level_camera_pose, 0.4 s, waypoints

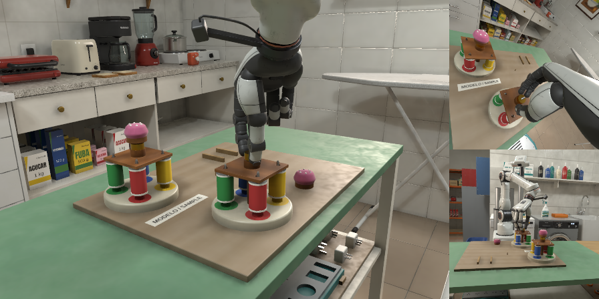R 45 204 646, -1 100 0, -10 0 100, 30, tips 21 40 176, 33 91 178, 9 93 177, -14 57 94, -31 56 84. Camera 339, -1 30 95, 100 2 0
R511551411499600500490500600030t500500500i500500500m500500500r500500500l500500500

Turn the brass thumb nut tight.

R511551412499600500490500600032i500501500m500501500l500500499
